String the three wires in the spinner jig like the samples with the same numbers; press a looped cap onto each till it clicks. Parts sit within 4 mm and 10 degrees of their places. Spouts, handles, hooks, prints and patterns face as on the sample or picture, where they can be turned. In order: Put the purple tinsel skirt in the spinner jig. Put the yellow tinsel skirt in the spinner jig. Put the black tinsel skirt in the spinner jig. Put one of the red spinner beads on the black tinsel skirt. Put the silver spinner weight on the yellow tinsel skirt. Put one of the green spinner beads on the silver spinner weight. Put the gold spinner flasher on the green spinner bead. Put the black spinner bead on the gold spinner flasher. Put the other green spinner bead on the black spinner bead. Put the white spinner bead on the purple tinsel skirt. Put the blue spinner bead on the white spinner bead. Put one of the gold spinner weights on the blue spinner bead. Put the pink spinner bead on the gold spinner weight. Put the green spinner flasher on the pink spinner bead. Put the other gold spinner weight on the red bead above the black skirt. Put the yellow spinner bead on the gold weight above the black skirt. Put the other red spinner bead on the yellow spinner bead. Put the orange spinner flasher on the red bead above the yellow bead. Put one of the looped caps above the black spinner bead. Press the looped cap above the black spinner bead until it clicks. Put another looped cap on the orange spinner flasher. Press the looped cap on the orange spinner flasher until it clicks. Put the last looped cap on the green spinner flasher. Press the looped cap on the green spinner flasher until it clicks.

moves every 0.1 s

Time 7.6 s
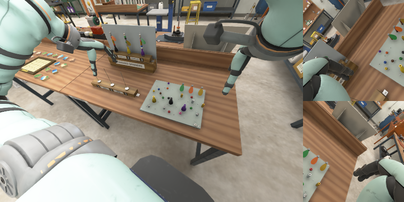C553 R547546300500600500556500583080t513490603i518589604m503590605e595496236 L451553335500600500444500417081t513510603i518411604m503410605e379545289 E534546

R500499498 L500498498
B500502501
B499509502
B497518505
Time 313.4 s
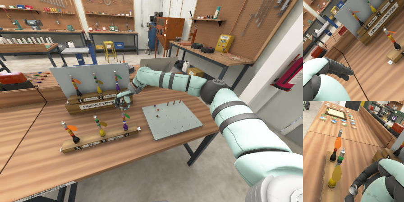C539 R467591341492591460402500520003t515527590i516548592m505538553e559548324 L386559249501600500534500406081t513510603i518411604m503410605e381550163 E480532

R501500500
R501505500500499500500
R501508500
R501507500500499500500e497503501
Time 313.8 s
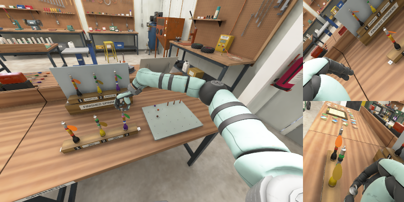C539 R467593341493591460402500519003t515527590i516548592m505538553e559550324 L386559249501600500534500406081t513510603i518411604m503410605e381550163 E480532

R501506500e498502501
R501505500e499503500
R501504500
R502506499
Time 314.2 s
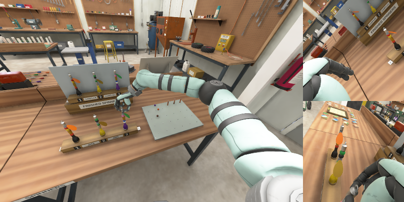C539 R467596341493591460402500518003t515527590i516547592m505538553e558550324 L386558248500600500534500406081t513510603i518411604m503410605e381550163 E480532

R502505499
R501502499
hold
hold
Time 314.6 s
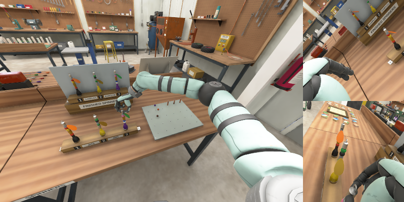C539 R467597341493591460402500518003t515527590i516547592m505538553e558551324 L386558248501600500534500406081t513510603i518411604m503410605e381550163 E480532

Rt500503499
Rt500501500i500499500
Rt500499500i500501500
Rt500499500i500502500
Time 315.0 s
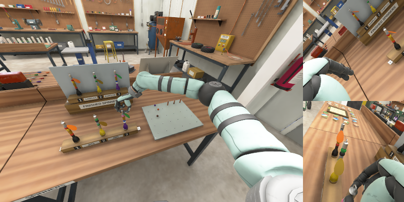C539 R467597341493591460402500518004t515526591i516548592m505538553e558551324 L386558248501600500534500406081t513510603i518411604m503410605e381550163 E480532

Rt500498500i500502500
Rt500497500i500503500
Rt499494501i499507500m500500501
Rt499493500i499510500m500499504
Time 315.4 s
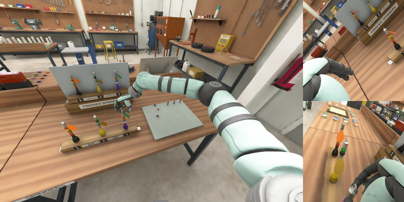C540 R467598341493591460402501518010t515522591i515552592m505538553e558551324 L386558248501600500534500406081t513510603i518411604m503410605e381550163 E480532

Rt499497500m500500505
Ri499504500m500500505
Rm500500505
Rm500499504
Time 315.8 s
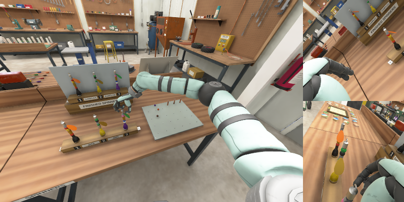C539 R467597341493591460402501518016t514519591i514559592m505537560e558551324 L386558248501600500534500406081t513510603i518411604m503410605e381550163 E480532

hold
hold
R501497500
R501492500
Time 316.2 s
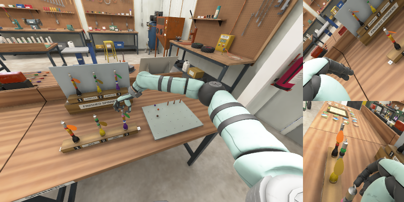C539 R467597341493591460402501518016t514519591i514559592m505536562e558551324 L386558248501600500534500406081t513510603i518411604m503410605e381550163 E480532

R502488499
R502486497503503500500
R502487495505506499500
R504492494507509498500
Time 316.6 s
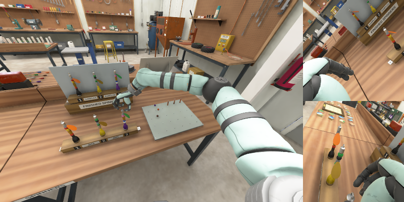C540 R467592340492593465403501524016t514519591i514559592m505536562e561546323 L386558248501600500534500406081t513510603i518411604m503410605e381550163 E480532

R504496493508510497500
R503498493508510497500
R503499493507510498500
R503501494506508498500
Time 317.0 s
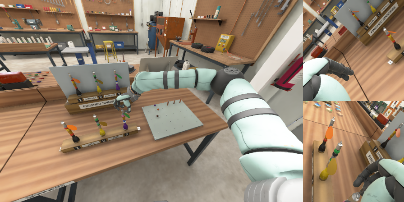C539 R468592338491597477408501539016t514519591i514559592m505536562e564537322 L386558248501600500534500406081t513510603i518411604m503410605e381550163 E480532

R502502496505506499500
R501505497e497493499
R501507498e497498500
R501508500e498504501
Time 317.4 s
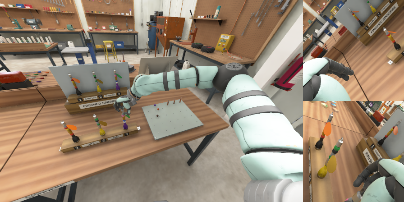C539 R468594337490598481410499543016t514519591i514559592m505536560e564533321 L386558248501600500534500406081t513510603i518411604m503410605e381550163 E480532

R501509500500500499500m500500502e497508502
R501511500e497508502
R501513500e496507502
Rm500501504
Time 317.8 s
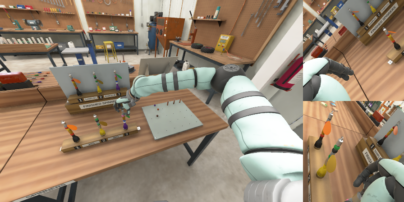C539 R467595338490598483410499543016t514519591i514559592m506536557e563535323 L386558249500600500534500406081t513510603i518411604m503410605e380550164 E480532

R502513499
hold
R503512499m499501507
R503511499t500501500i500499500m499500509
R504505499t500503499i500497499m500500506
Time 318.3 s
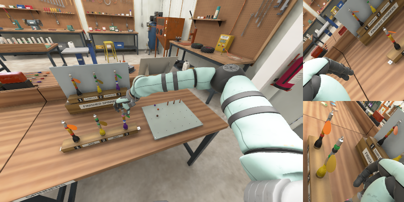C539 R467595338490598483410499543016t514519591i514559592m505536556e562535323 L386558249500600500534500406081t513510603i518411604m503410605e380550164 E480532

R504499499t501505498i501495498m500500503
R503494502496500501500t500501500i500500501m500500505
R501491506494500502500i500502501
R500495508493500503500t500498501
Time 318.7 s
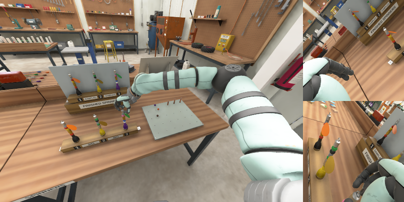C540 R468593339490597478410500543012t514522590i514557592m505536562e564535321 L386558248501600500534500406081t513510603i518411604m503410605e381550163 E480532

R499503508494500503500
R500508505496500502500
R501509502
R501506500
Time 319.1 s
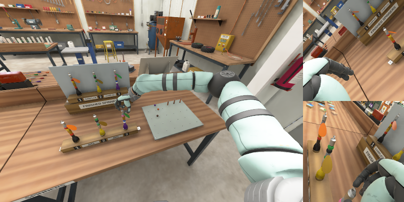C540 R467596341487595472410501543014t514521590i514558592m505536563e563540323 L386558248500600500534500406081t513510603i518411604m503410605e381550163 E480532

hold
hold
hold
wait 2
R502499500
